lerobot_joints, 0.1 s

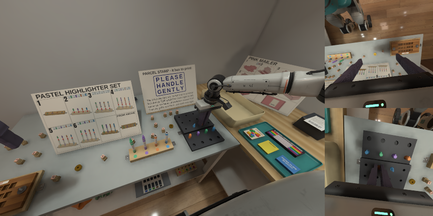R joints 102 62 -120 95 -85 70 -148, 462 -378 823, -1 0 -100, 2 100 0, 11. L joints 125 64 -96 109 -67 109 -132, 380 315 1093, 0 0 -100, 0 100 0, 128. Torso joints 335. Base. Head -19 42. Camera 149 -27 1311, 70 -24 -67, -33 -95 0
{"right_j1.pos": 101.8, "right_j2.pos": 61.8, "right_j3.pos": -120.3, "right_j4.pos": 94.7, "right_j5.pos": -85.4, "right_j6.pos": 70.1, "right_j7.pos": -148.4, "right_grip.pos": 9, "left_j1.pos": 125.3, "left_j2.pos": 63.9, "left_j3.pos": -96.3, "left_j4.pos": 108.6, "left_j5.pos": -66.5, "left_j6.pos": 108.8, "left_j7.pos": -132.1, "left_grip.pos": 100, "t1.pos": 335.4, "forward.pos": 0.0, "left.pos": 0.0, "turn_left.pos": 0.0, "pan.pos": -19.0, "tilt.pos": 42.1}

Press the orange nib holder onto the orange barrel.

{"right_j1.pos": 102.6, "right_j2.pos": 62.1, "right_j3.pos": -119.9, "right_j4.pos": 95.1, "right_j5.pos": -85.2, "right_j6.pos": 71.1, "right_j7.pos": -148.4, "right_grip.pos": 0, "left_j1.pos": 125.3, "left_j2.pos": 64.0, "left_j3.pos": -96.3, "left_j4.pos": 108.7, "left_j5.pos": -66.5, "left_j6.pos": 108.8, "left_j7.pos": -132.1, "left_grip.pos": 100, "t1.pos": 335.4, "forward.pos": -0.1, "left.pos": 0.1, "turn_left.pos": 0.0, "pan.pos": -18.8, "tilt.pos": 42.0}
